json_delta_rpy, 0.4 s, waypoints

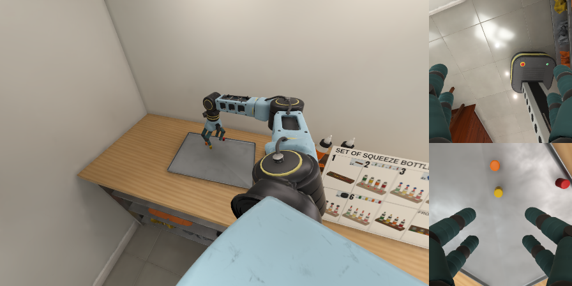R 439 -530 97, -1 0 -100, -35 -94 0, 53, tips 19 -34 130, 19 35 131, -19 35 131, -19 -35 131. L 455 342 265, 0 0 -100, 0 -100 0, 112, tips 19 66 131, 19 -66 131, -19 -66 131, -19 66 131. Base. Head -54 44. Camera 102 -67 626, 41 -58 -70, -81 -58 0

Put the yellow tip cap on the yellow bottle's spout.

{"right": {"position": {"x": 4.6, "y": 1.9, "z": -27.2}, "rotation": {"roll": -0.4, "pitch": -0.3, "yaw": 0.7}, "grip": 0.48, "thumb": {"thumb_x": 0.0, "thumb_y": -0.2, "thumb_z": 0.0}, "index": {"index_x": 0.0, "index_y": 1.0, "index_z": -0.1}, "middle": {"middle_x": 0.0, "middle_y": 0.3, "middle_z": -0.2}, "ring": {"ring_x": 0.0, "ring_y": -0.1, "ring_z": -0.1}}, "left": {"position": {"x": -0.5, "y": -0.2, "z": 0.1}}, "base": {"forward": 0.0, "left": 0.1, "turn_left": 0.0}, "head": {"pan": 0.2, "tilt": 0.0}}
